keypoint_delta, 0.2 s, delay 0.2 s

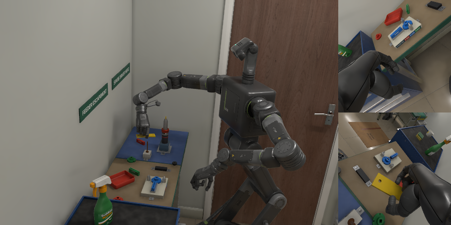R -97 874 1760, 0 100 0, 23 0 -97, 18, tips 17 22 107, 17 67 108, 6 45 63, -10 42 56, -22 42 51. L 202 948 1385, 0 100 0, 97 0 -22, 31, tips 15 -24 124, 24 -70 126, 7 -70 125, -10 -40 66, -22 -39 59. Base. Camera 1059, 2 38 93, 100 -5 0

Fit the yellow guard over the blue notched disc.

R520523401507500484492500513t500502498i501493497m500500500r500500501l501499501 L500500500496500501504500499t500501500i500499500m500501500r500500499l500500500 B500500500
